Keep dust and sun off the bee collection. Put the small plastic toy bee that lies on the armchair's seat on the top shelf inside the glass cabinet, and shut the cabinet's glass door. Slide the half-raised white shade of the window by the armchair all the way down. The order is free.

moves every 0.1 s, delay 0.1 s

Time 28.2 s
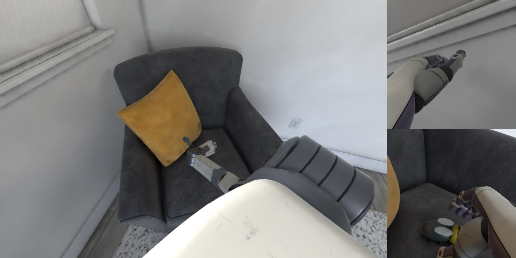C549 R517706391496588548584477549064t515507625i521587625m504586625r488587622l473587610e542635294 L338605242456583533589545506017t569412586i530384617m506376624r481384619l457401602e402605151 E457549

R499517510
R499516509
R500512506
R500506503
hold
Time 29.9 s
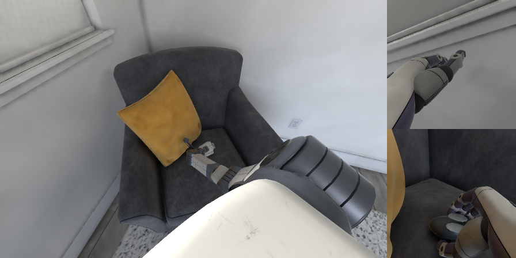C549 R517714396496588548584477549041t515518624i521574625m504574625r488575622l473586610e535633302 L338605242456583533589545506017t569412586i530384617m506376624r481384619l457401602e402605151 E457549

Rt500503500i500495500m500496500r500495500
Rt500503500i500495500m500496500r500495500
Rt500501500i500499500m500501500r500496500
Rt501509499i500496499m500499500
Rt501518497i500492498m500497499
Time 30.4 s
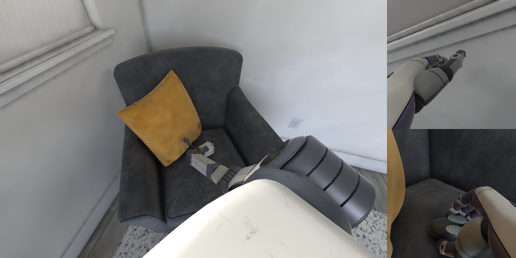C549 R517714396496588548584477549036t515519624i521570626m504571625r488568622l472590609e535633302 L338605242456583533589545506017t569412586i530384617m506376624r481384619l457401602e402605151 E457549

Rt502521495i500490497m500495498l500499500
Rt501519495m500495498r500499500
R500496500t501520495i499488497m500492498r500496499
R500483499l500498500
R500469498e522505487
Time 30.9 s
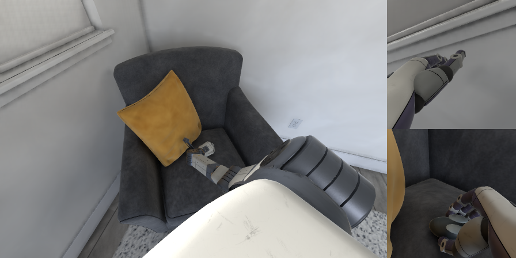C549 R517714396496588548584477549033t516523624i521570625m504571625r488567622l472589609e535633302 L338605242456583533589545506017t569412586i530384617m506376624r481384619l457401602e402605151 E457549

R500457498
R500454497t500520495l500499500
R499453496500499500500
R499455493
R497460489500497500500l500499500
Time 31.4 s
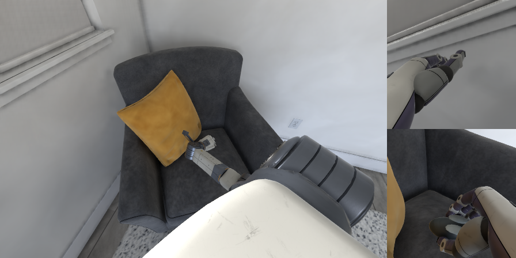C549 R517694394496588548584477549033t516522624i521569625m504570625r487566622l472586609e547635294 L338605242456583533589545506017t569412586i530384617m506376624r481384619l457401602e402605151 E457549

R496465484500496500500e520501486
R494471476500493500500
R491476468500491500500
R488483458500488500500t499520495m501494499l500499500
R485490451500486500500
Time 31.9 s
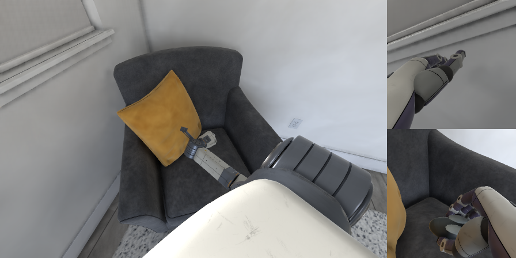C549 R515680385492588547580477556033t516522624i521569625m504570625r487566622l472585609e555635287 L338605242456583533589545506017t569412586i530384617m506376624r481384619l457401602e402605151 E457549

R484495446500484500500e529495467
R484498444500484500500e530492469
R484499442500483500500e530490470
R483500442500483500500t499520495l500499500e527490471
R483499442500483501500e525489473
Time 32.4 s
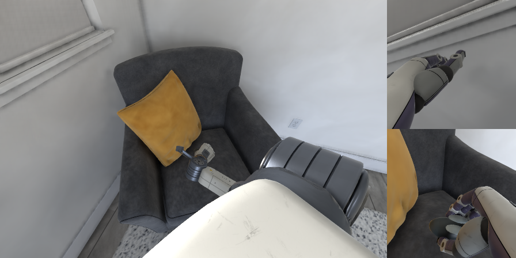C549 R506677358480588543562477575033t516522624i521569625m504570625r487566622l472584609e570632269 L338605242456583533589545506017t569412586i530384617m506376624r481384619l457401602e402605151 E457549

R483499443499483501500e524488476
R483499443499483500500e522487478
R483500443500483500500e520486480
R483500443500483500500e519486482
R483500443500483501500e517487484
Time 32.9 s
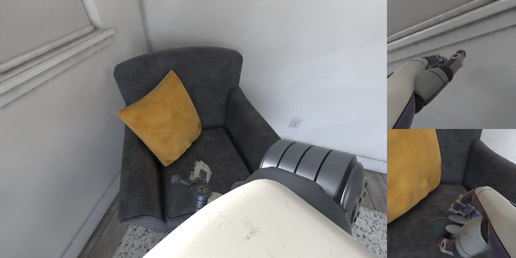C549 R498676333470588537541477588033t515522624i521569625m504570625r487566622l472583609e578628260 L338605242456583533589545506017t569412586i530384617m506376624r481384619l457401602e402605151 E457549

R483499443500483501500e516488486
R483499442500483500500e513489487
R483499443499483500500
R484499447499484500500
R487499456499487501500
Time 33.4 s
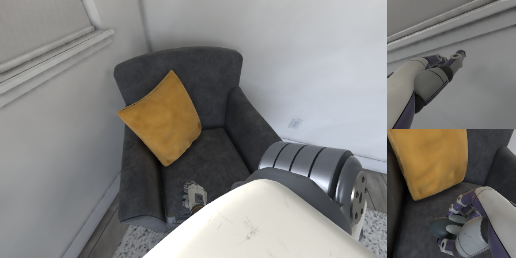C549 R490676306461588528516477596033t515522624i521569625m504570625r487566622l472583609e584622253 L338605242456583533589545506017t569412586i530384617m506376624r481384619l457401602e402605151 E457549

R490499468500490501500
R495500483
R498500494
hold
hold
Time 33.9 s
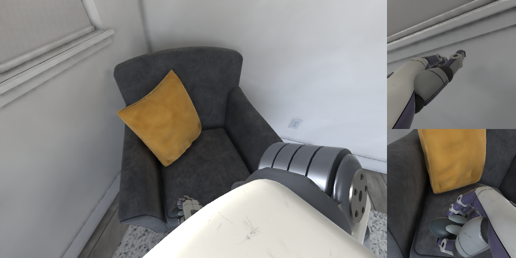C549 R485676292457588522503477597033t515522624i521569625m504570625r487566622l472583609e586620250 L338605242456583533589545506017t569412586i530384617m506376624r481384619l457401602e402605151 E457549

E503496
E515477
E534445
R500500500 E555411
E570388
Rt498521495i500489498m500493498l500499500 E573383
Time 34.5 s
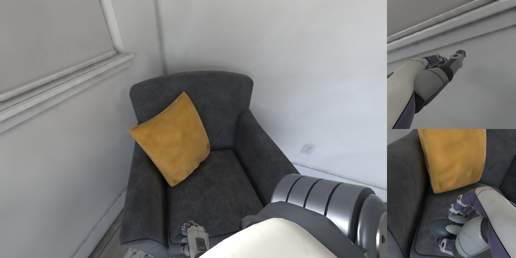C536 R494681292460588527517478596033t515522624i521569625m504570625r487566622l472583609e588625235 L342610263461583539589545493017t569412586i530384617m506376624r481384619l457401602e392610164 E465536

E562400
E541434
hold
hold
Rt501522494i499490498l500499500
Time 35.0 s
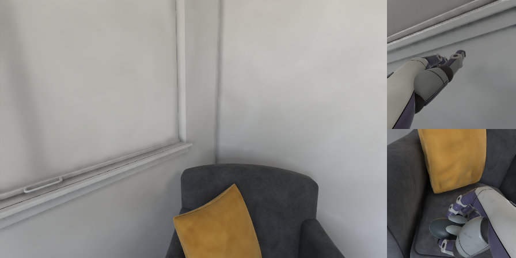C512 R511690290469588537541478588033t514521624i521568625m504570625r487566622l472582609e587635211 L356620302473583548584545470017t569412586i530384617m506376624r481384619l457401602e379620193 E480512

hold
hold
hold
hold
B498499500
B494497499
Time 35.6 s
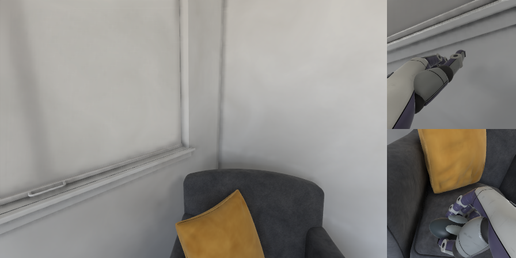C512 R512691290469588537542478588033t514522624i521569626m504570625r487566622l472581609e587635211 L357620303473583548584545470017t569412586i530384617m506376624r481384619l457401602e379620194 E480512

B488494499
B483491499
B479487498
B475485497
B469483497
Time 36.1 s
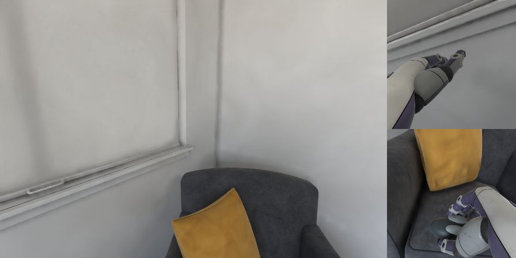C512 R512691290469588537542477588033t514522624i521569626m504570625r487566622l472581609e589635210 L357620303473583548584545470017t569412586i530384617m506376624r481384619l457401602e380620193 E480512

B465481497
B461478497
B457475496
B453473496
Rt502521494i500489497l500499500 B449471495
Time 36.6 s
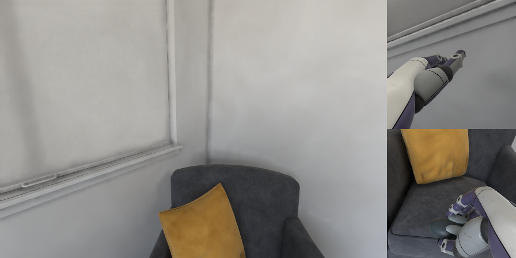C512 R512691290469588537542477588033t514522624i521569626m504570625r487566622l472581609e587635211 L357620303473583548584545470017t569412586i530384617m506376624r481384619l457401602e379620194 E480512

B447469495
B444466495
B442465495
B439464495
B437463494
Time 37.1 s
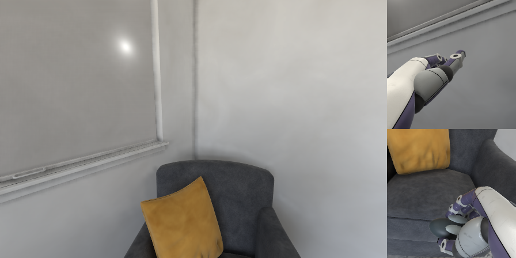C512 R512691290469588537542478588033t515522624i521569625m504570625r487566622l472581609e587635210 L357620302473583548584545470017t569412586i530384617m506376624r481384619l457401602e379620193 E480512

B436461494
B435459494
B434459494
B433458494
B433457494
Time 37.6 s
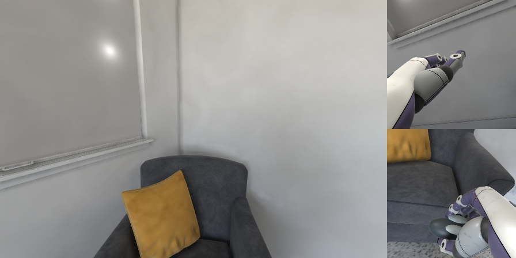C512 R511691290469588537542478588033t515522624i521569625m504570625r487566622l472581609e587635210 L356620302473583548584545470017t569412586i530384617m506376624r481384619l457401602e379620193 E480512

B433458494
B433458494
B435457494
B437458494
B438459494
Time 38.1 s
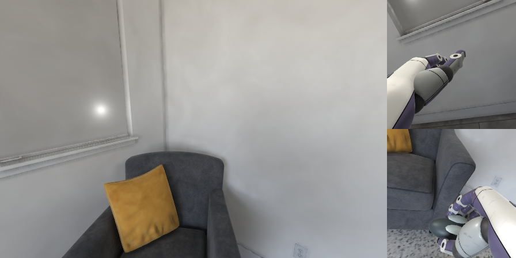C512 R512691290469588537542477588033t515522624i521569625m504570625r487566622l472581609e590635208 L357620303473583548584545470017t569412586i530384617m506376624r481384619l457401602e382620192 E480512

B440460494
B442461494
B445463495
B448464495
B451466495
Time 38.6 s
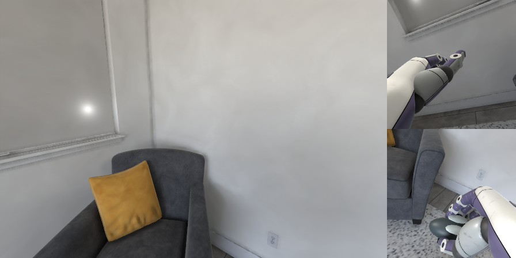C512 R511691290469588537542478588033t515522624i521569625m504570625r487566622l472581609e587635211 L356620303473583548584545470017t569412586i530384617m506376624r481384619l457401602e379620194 E480512

B454467495
B458470496
B461473497
B465476497
B469478497
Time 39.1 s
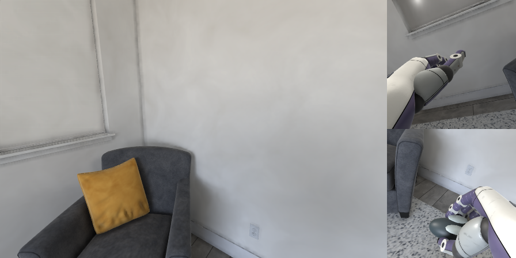C512 R511691290469588537542478588033t515522624i521569625m504570625r487566622l472581609e587635211 L356620303473583548584545470017t569412586i530384617m506376624r481384619l457401602e378620194 E480512

B474481497
B479484498
B483487498
B487491499
B491494499
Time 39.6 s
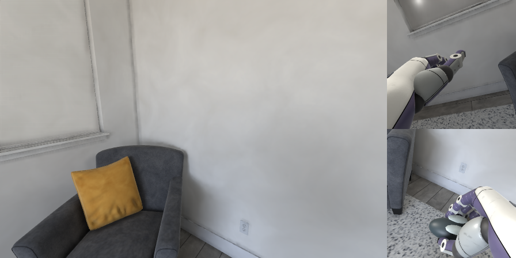C512 R511691290469588537542478588033t515522624i521569625m504570625r487566622l472581609e587635211 L356620303473583548584545470017t569412586i530384617m506376624r481384619l457401602e379620194 E480512

hold
B497498500
B495496500
B490492499
B485489498
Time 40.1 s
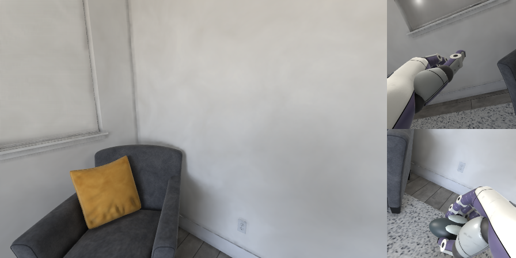C512 R512691290469588537542478588033t515522624i521569625m504570625r487566622l472581609e588635210 L357621302473584548584545470017t569412586i530384617m506376624r481384619l457401602e379620193 E480512

R502500499500500500500 B480486498
B476483498
R500500500 B472479498
B468476497
B465474497
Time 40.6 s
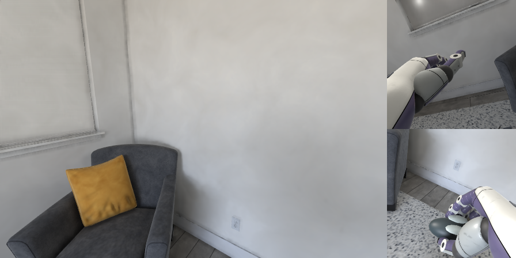C512 R512691290470588537542478588033t515522624i521569625m504570625r487566622l472581609e588635211 L357621303473583548584545470017t569412586i530384617m506376624r481384619l457401602e379620194 E480512

B461471497
B457468496
B454465496
B452463495
B449461495
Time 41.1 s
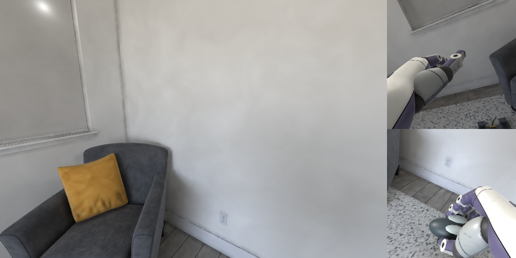C512 R512691290469588537542478588033t515522624i521569625m504570625r487566622l472581609e590635209 L357620303473583548584545470017t569412586i530384617m506376624r481384619l457401602e382620192 E480512

B446459495
B444457495
B442455495
B440453495
B440452495
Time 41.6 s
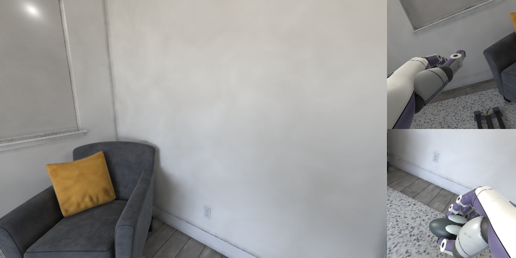C512 R512691290469588537542478588033t515522624i521569625m504570625r487566622l472581609e591635208 L357620303473583548584545470017t569412586i530384617m506376624r481384619l457401602e382620192 E480512

B440452494
B439451494
B438450494
B438450494
B439450494
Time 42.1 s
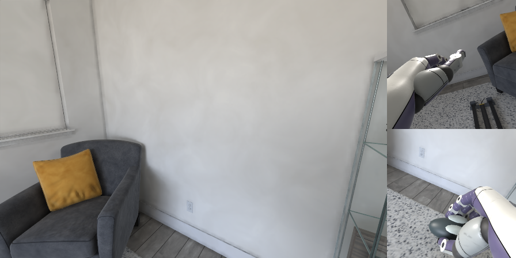C512 R512691290469588537542478588033t515522624i521569625m504570625r487566622l472581609e591635208 L357620303473583548584545470017t569412586i530384617m506376624r481384619l457401602e382620192 E480512

B441450495
B442450495
B442451495
B443453494
B447455495
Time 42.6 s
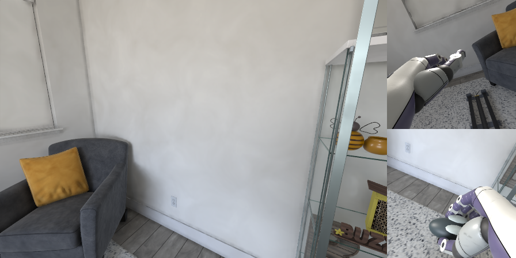C512 R511691290469588537542478588033t515522624i521569625m504570625r487566622l472581609e590635208 L357620303473583548584545470017t569412586i530384617m506376624r481384619l457401602e382620192 E480512

B450456495
B451457495
B454460495
B457462496
B460464497
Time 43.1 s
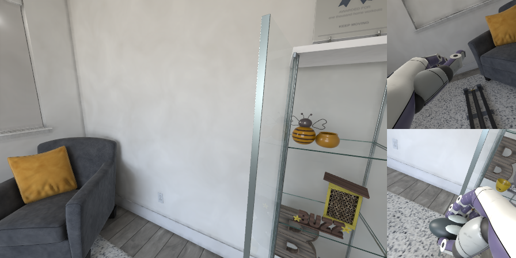C512 R511691290469588537542478588033t515522624i521569625m504570625r487566622l472581609e589635210 L356620303473583548584545470017t569412586i530384617m506376624r481384619l457401602e381620193 E480512

B464467497
B467470497
B470474497
B474477497
Rt500522494i499489497r501498500l500499500 B479480498
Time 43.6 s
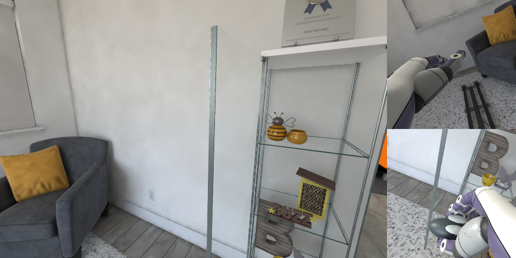C512 R511691290469588537542478588033t515522624i521569625m504570625r487566622l472581609e588635210 L356620303473583548584545470017t569412586i530384617m506376624r481384619l457401602e380620193 E480512

B483484498
B486488499
B491492499
B495495499
Rr500497499l500499500
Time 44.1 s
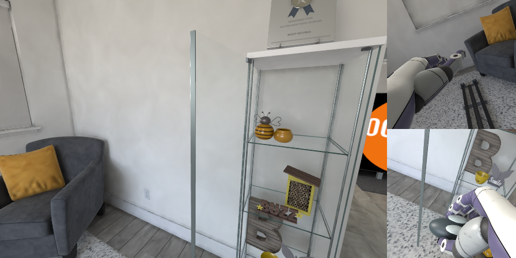C512 R511691290469588537542478588033t515522624i521569625m504570625r488566622l472580609e587635211 L356620303473583548584545470017t569412586i530384617m506376624r481384619l457401602e378620194 E480512

hold
hold
hold
Rl500499500
hold
